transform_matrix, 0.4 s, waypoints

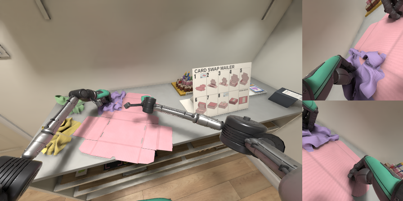R 620 -20 15, 25 3 -97, 97 -1 25, 0, tips 13 65 115, 21 43 122, 4 41 120, -13 51 122, -27 53 109. L 694 227 16, 26 1 -96, -79 57 -21, 0, tips 15 -52 121, 25 -59 128, 5 -38 120, -13 -48 122, -27 -49 109. Base. Head -6 33. Camera 143 -11 490, 75 -8 -65, -10 -99 1
right matrix: 0.003 0.969 0.245 0.620 0.999 -0.011 0.030 -0.020 0.032 0.245 -0.969 0.015; gripper: 0.000; thumb: 0.013 0.065 0.115; index: 0.021 0.043 0.122; middle: 0.004 0.041 0.120; ring: -0.013 0.051 0.122; little: -0.027 0.053 0.109
left matrix: -0.548 -0.794 0.264 0.694 -0.821 0.570 0.012 0.227 -0.160 -0.210 -0.964 0.016; gripper: 0.000; thumb: 0.015 -0.052 0.121; index: 0.025 -0.059 0.128; middle: 0.005 -0.038 0.120; ring: -0.013 -0.048 0.122; little: -0.027 -0.049 0.109
base: 0.000 0.000 0.000
head: -0.102 0.579

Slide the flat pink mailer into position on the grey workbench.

right matrix: 0.015 0.977 0.215 0.621 1.000 -0.014 -0.004 -0.026 -0.001 0.215 -0.977 -0.010; thumb: 0.018 0.072 0.110; index: 0.019 0.034 0.117; middle: 0.005 0.042 0.121
left matrix: -0.533 -0.804 0.265 0.686 -0.828 0.560 0.034 0.225 -0.175 -0.201 -0.964 0.012; thumb: 0.021 -0.082 0.100; index: 0.018 -0.024 0.111; middle: 0.005 -0.037 0.119; ring: -0.013 -0.047 0.122
head: -0.099 0.579
